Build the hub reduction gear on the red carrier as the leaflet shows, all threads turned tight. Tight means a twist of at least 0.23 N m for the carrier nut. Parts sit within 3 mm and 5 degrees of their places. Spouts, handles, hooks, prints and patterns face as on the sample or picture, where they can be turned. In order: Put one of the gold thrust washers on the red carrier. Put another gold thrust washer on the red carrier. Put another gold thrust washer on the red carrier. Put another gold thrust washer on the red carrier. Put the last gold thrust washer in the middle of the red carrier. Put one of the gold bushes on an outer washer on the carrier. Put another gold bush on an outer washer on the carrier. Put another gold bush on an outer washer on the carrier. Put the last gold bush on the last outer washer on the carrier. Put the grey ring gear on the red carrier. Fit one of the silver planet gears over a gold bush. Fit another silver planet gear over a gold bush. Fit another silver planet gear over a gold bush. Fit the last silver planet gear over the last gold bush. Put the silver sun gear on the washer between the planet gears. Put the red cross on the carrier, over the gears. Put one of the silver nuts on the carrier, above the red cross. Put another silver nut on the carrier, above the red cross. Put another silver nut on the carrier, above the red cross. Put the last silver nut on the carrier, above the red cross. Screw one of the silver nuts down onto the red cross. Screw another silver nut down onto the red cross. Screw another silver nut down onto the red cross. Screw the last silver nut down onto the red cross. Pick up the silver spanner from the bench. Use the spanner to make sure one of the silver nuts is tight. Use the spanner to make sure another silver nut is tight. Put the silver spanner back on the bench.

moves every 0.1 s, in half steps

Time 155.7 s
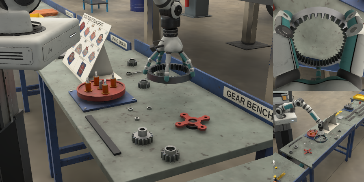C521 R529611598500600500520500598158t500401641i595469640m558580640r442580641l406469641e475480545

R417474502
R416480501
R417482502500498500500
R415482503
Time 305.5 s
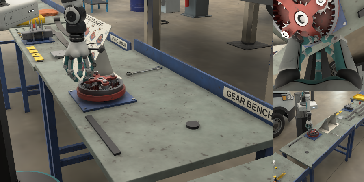C521 R440615594501600500409501459045t500466647i528489647m517522646r483523646l473491647e410455601

R575510470i500502500
R576502527
R547498568
R504500578l508484501
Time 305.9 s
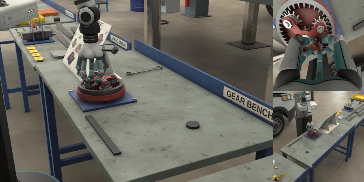C521 R452616595499600501409499459045t500471646i528491647m517524647r491533646l471494647e415459603

R468502533r494492501l502497500
R458502482r488490502
R464502467m496501500r496496500
Rr498498500
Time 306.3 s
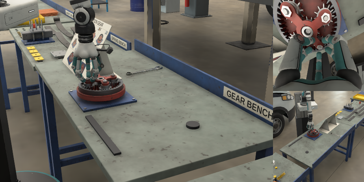C521 R446616596500600500409500460042t500471646i528491647m517524647r484524646l473491647e413458603

hold
hold
R499480503
R501462506
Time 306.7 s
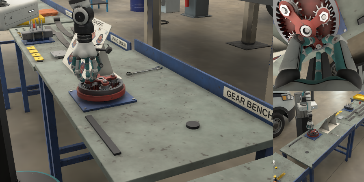C521 R446615596500600500408500460041t500471646i528491647m517523647r483523646l473491647e412457603

R506452524
R514454542
R522474561500498500500
R525498571
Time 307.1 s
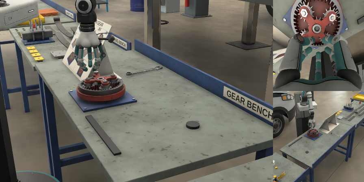C521 R449607605500600500409500459041t500471646i528491647m517523647r483523646l473491647e407451609

R519526560
R511542540
R503540519502498499500
R500526504
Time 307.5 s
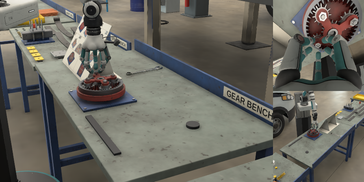C521 R453614614499600500409499459041t500471646i528491647m517523647r483523646l473491647e414457615

R497512499
hold
hold
hold
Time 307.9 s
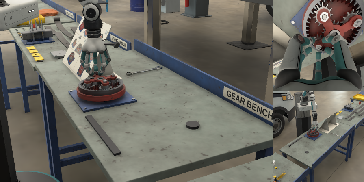C521 R453616615500600500409500458041t500471646i528491647m517523647r483523646l473491647e415458615

R492502514
R482504521
R468502499
R463498466
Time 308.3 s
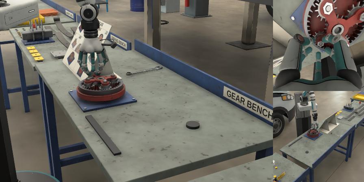C521 R449616616500600500409500458041t500471646i529490647m517523647r483523646l473491647e415458616

R494498444
R537498443
R564502476t500507498
R573500524
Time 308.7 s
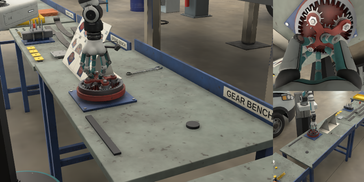C521 R454616608499600501409499458042t500471647i528491647m517523647r483523646l464500647e416459610

R547498565l508494499
R499500581l510493498
R449500557l503497499
R417498516r499492498l501498500
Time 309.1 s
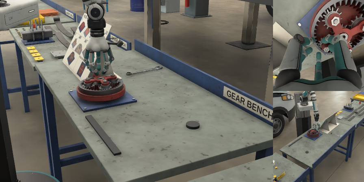C521 R454616620500600500409500458048t500471646i528491647m532521647r483524647l473492646e416459618

R421500464r500498500
R459500425m489501498
R509502420i494509498m498500499
R559500445i497505499
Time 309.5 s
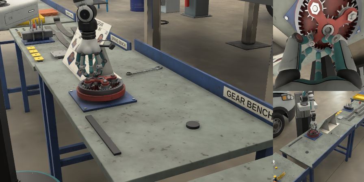C521 R450616609500600501409500458044t500467648i527490647m516524646r483523647l473491646e414457612

R575500495t500510497
R570498548t500502500i501501501
R532498578i501500500l509490500
R474500578l507493499
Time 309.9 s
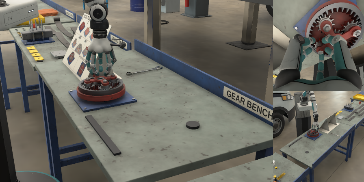C521 R459616615499600500409499458047t500472647i528492647m517524646r489536648l471493647e417461615

R435500543t500499500i500499500r495487499l502498500
R412500494m494498499r499495499
R434500447m483500499r500499499
R477500417i497505499m495499500
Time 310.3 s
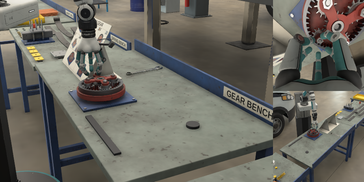C521 R447616614500600500409500458044t500468648i530484648m517524646r483523646l473491647e414457616

R528500427i495513498
R571500459t500510497i498505499
R574500519i500502500m501500500
R559500566l507494499
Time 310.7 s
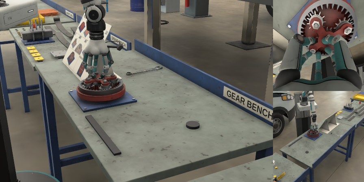C521 R458616611499600501409500458043t500471646i527492647m517523647r483526647l466499648e417460611

R512498580t500500501l512487499
R457498567l504496499
R426498523r498490499l501499500
R412500473m488501499r500497500
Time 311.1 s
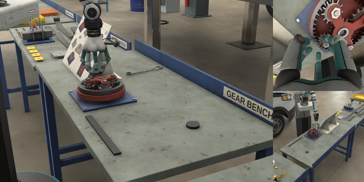C521 R450616620500600500409500458045t500471647i529486648m523524648r483523646l473491647e415458619

R452500433t500500499m485499498
R497500415m496499499
R550500441i496508498
R576502481t500510497i498502499m501500500
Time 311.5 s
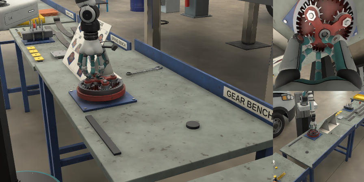C521 R451616608500600501409500458043t500469647i528491647m516523646r483523647l471492647e415458610

R570498539t500503499
R544498576l508490500
R488500577i499496500l510490499
R441500555i500499500r499490498l503497499
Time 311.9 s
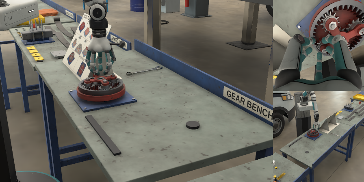C521 R457616620500600500409500458047t500472646i527491646m528521647r483526647l472492647e417460617

R416500501r499494499
R419500453m485503500r499498500l500499500
R470500425m489501499
R517502420i497512499m497500499
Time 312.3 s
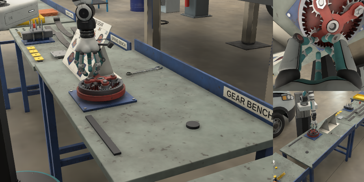C521 R448615612501600500410501457043t500469646i529489647m517523647r482523647l473491647e413456614

R564506454t500502500m499500500
R580508504t500501501i499501500m501500500
R561500558l501497500
R526498584l503481503
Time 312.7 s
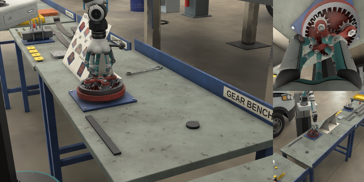C521 R458616612499600501409499458044t500471647i528492647m517523646r482527648l469506644e417461613

R471500571l504482502
R427500533499502498500r502493498l501494501
R415500478m493501500r501498499l500499500
R431502437m484507501l500501500
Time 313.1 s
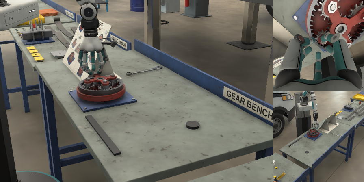C521 R449616617501600499409501458042t500471647i528482647m521522647r483523647l473490647e414457618

R488502420i498504500m492503500r500501500
R542504431i499507500m497501500r500501500l500501500
R579508466t500506498i500502500
R578504521t500502499
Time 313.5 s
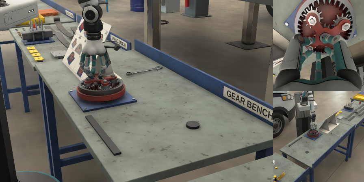C521 R455616608499600501409499458041t500471647i528491647m517523647r483523647l465504646e416459610

R547500570
R500504580l509488501
R466504534r492494502l502497500
R456500483r480489505l501500500
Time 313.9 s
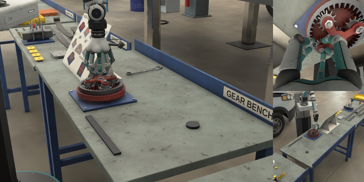C521 R456616616499600500409499458041t500472646i528491647m517523647r492527646l473490647e417460616

R467498477r481493504l500501500
hold
Rr498499500
Rr501500499
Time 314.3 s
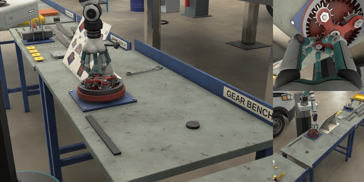C521 R453616615500600500409500458042t500472646i528491647m517523647r481523647l473491647e416459615

hold
hold
R499486498
R503472501
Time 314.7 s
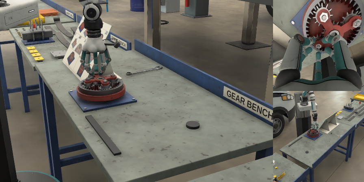C521 R453615614500600500409500459041t500472646i528491647m517523647r483523646l473491647e415458615

R513456507
R527446512
R548452521
R564468529
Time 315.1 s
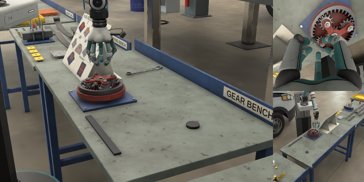C521 R459606617500600500409500459041t500472646i528491647m517523647r483523646l473491647e410454616

R564490529
R552506524
R528514514
R509514504
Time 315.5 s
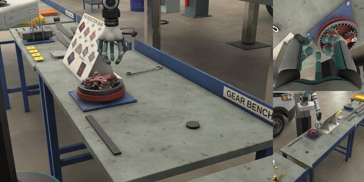C521 R471606623499600500409499459041t500472646i528491647m517523647r483523646l473491647e415458619

R500508500
hold
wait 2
Rt500496501i504498501m502503501r498503501l495498501
Rt500485504i523492505m511514505r490514505l477492505
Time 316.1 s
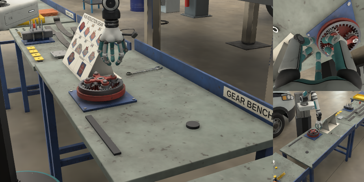C521 R471607623500600500409500459042t500471647i528491647m517524647r483523646l472491647e416459619

Rt500464506i547484503m518524505r479530505l453485503
Rt500453502i567478491m529539501r471540501l433478491
Rt500457497i557482484m526536496r478531498l443482484
Rt500472494m517524495r485521495l458487479
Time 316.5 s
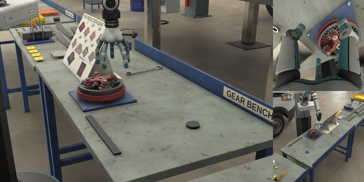C521 R471607623500600500409500459133t500424651i590471645m543559651r456560651l410471645e416459619

Rt500486496i517495489m510514496r491513496l479493485
Ri512496491l488496491
Rt500499500i510497492
Rt500499499m500501499l497499498
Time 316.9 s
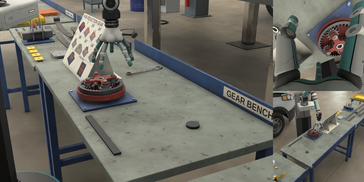C521 R471607623500600500409500459158t500410647i610464632m553573647r448572647l388464630e416459619

R503500501t500508500m498497500r502498500
R512502505t500512500m496494500r504495500
R523504513500496500500t500512500m494492500r506492500
R533506518500490500500t500509499m494492499r506492499
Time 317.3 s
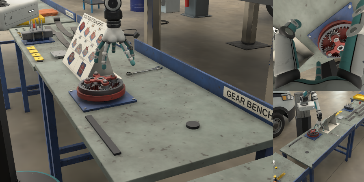C521 R474608624500600500409500458150t500420647i613464629m550568647r450569647l388464630e417461620

R547508527500480500500t500506499m494492499r506492499
R560510535502468499500t500504500m494492500r506492500
R566514541502458499500t500504500m494492500r506492500
R568516545499450498500t500505500m493491500r506491500
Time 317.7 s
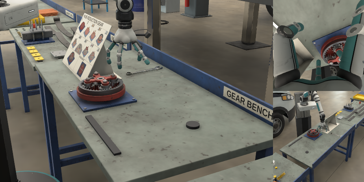C521 R487611632499600500421500439126t500428647i613464629m541557647r459557647l389464631e423469624

R566516550499448498500t500506500m493491500r506491500
R561514553502446499500t500507500m493491500r506491500
R555514554502446499500t500508500m493491500r507491500
R550514557501448497500t500508500m493490500r507491500
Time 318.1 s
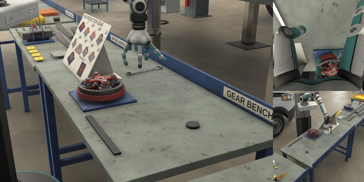C521 R501614643499600500452500413103t500436647i613464629m533547647r466547647l389464631e429480630

R543516561501448497500t500508500m493490500r507490500
R536516565502448499500t500508500m493490500r507490500
R527514565500450500500t500508500m493490500r507490500
R517512564500454500500t500509500m493490500r507490500
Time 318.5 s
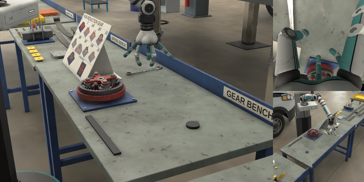C521 R510618657499600500488500401078t500446647i613464629m525535647r474536647l389464631e432492637

R506510565501456497500t500510500m493490500r507490500
R498512572501452497500t500511500m493490500r507490500
R495516578502450499500t500511500m493490500r507490500
R493522579502452499500t500511500m495493500r507491500
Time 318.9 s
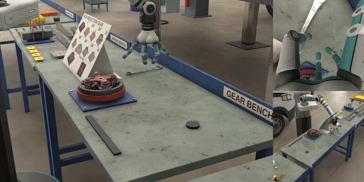C521 R511621670500600499519499402054t500457647i613464629m518525647r481526647l389464631e432499645

R494528572502456499500t500511500m497495500r504495500
R493532558500464500500t500512500m497496499r503496499
R495534541500474500500t500512500
R496534525502486499500t500502499m497497499r502497499
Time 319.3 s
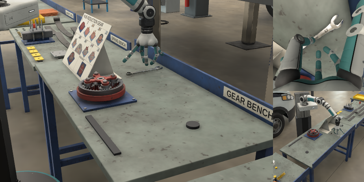C521 R510628685500600499548500412034t500471647i613464629m514519647r486519647l389464631e431510651

R496530514t500503498i498500502m496495498r504495498l501500501
R496520505t500502500i500499500m500500501r500500501l499499498
R498510501t500503500m500500499r500500499l499500499
R499502498t500505499i499501501m499498499r501498499l500501500
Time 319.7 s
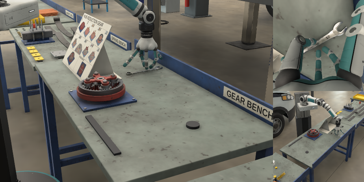C521 R510634688500600500551500414026t500476646i612463630m512516646r488516646l390464632e431516652

Rt500500501i501500499m501501500r499501500l497499497
Rt500500501i501500499m501500500r500500501l497499497
Rt500499501i503499497m502503501r498502501
Rm501502501
Rl496499496
R496504497500498500500
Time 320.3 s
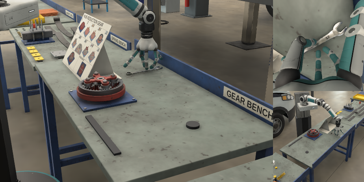C521 R510634688500600500551500414028t500477647i611464631m513518646r487517646l390465632e431516652

R495514498
R496516500l498499498
R497510499
hold
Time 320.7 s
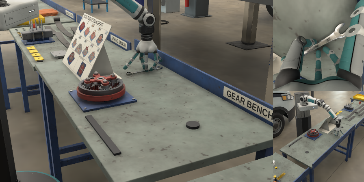C521 R510637688500600500552500414028t500477647i612464630m513518646r487517646l390464632e431519652

R498500496l496499496
hold
hold
R497496499
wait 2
R497496499
hold
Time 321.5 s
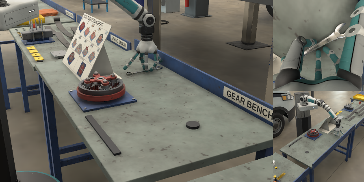C521 R510638688500600500552500414028t500477647i612464630m513518646r487517646l390464631e431519652

hold
R496496497
hold
Rt500502500i501500499m499499500r501499500l498499498
Rt500505500m497496500r503497500
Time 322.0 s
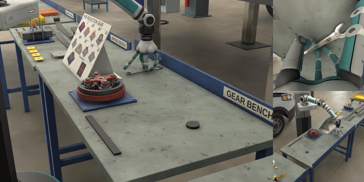C521 R510637688500600500552500414028t500478646i611464631m513518646r487517646l389464631e431519652

hold
R497498499t500505500i502499498m497496500r503496500
Rt500505500m497496500r503496500l498499498
Rt500505500m497496500r503496500
